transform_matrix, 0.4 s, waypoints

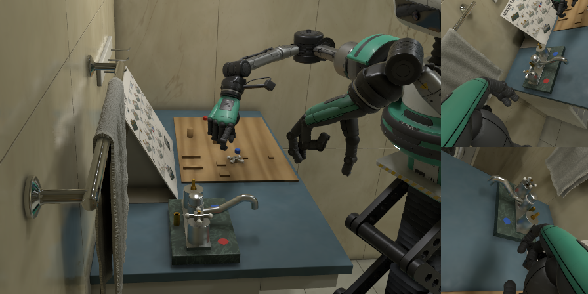R 442 -331 125, 1 -1 -100, 68 73 0, 28, tips 16 17 106, 16 77 107, 6 44 74, -10 40 66, -21 39 59. L 531 174 320, 0 0 -100, -49 87 0, 69, tips 15 -4 125, 24 -89 126, 6 -89 126, -10 -40 66, -21 -39 60. Base. Camera 1053 780 669, -43 -81 -39, -89 45 5
right matrix: -0.731 0.682 0.006 0.442 0.682 0.731 -0.007 -0.331 -0.009 -0.001 -1.000 0.125; gripper: 0.028; thumb: 0.016 0.017 0.106; index: 0.016 0.077 0.107; middle: 0.006 0.044 0.074; ring: -0.010 0.040 0.066; little: -0.021 0.039 0.059
left matrix: -0.870 -0.493 0.000 0.531 -0.493 0.870 -0.002 0.174 0.001 -0.002 -1.000 0.320; gripper: 0.069; thumb: 0.015 -0.004 0.125; index: 0.024 -0.089 0.126; middle: 0.006 -0.089 0.126; ring: -0.010 -0.040 0.066; little: -0.021 -0.039 0.060
base: 0.000 0.000 0.000

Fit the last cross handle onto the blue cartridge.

right matrix: -0.888 0.460 -0.004 0.354 0.460 0.888 0.004 -0.443 0.006 0.001 -1.000 0.107; middle: 0.006 0.044 0.075
left matrix: -0.870 -0.493 0.000 0.531 -0.493 0.870 -0.001 0.174 0.000 -0.001 -1.000 0.320; thumb: 0.015 -0.005 0.125; middle: 0.007 -0.089 0.126
